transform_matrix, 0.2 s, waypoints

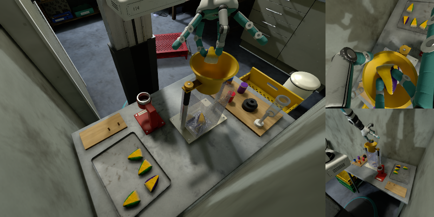R 566 -6 406, 54 -32 -78, -68 39 -62, 50, tips 0 -33 147, 113 -37 129, 19 27 146, -20 27 147, -113 -37 129. Camera 817 -334 673, -50 30 -81, 54 84 -3
matrix: -0.505 -0.676 0.536 0.566 -0.863 0.392 -0.319 -0.006 0.006 -0.624 -0.782 0.406; gripper: 0.050; thumb: 0.000 -0.033 0.147; index: 0.113 -0.037 0.129; middle: 0.019 0.027 0.146; ring: -0.020 0.027 0.147; little: -0.113 -0.037 0.129

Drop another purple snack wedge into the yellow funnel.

matrix: -0.471 -0.695 0.544 0.567 -0.882 0.371 -0.290 0.015 0.000 -0.616 -0.788 0.387; gripper: 0.048; middle: 0.017 0.026 0.146; ring: -0.017 0.027 0.146
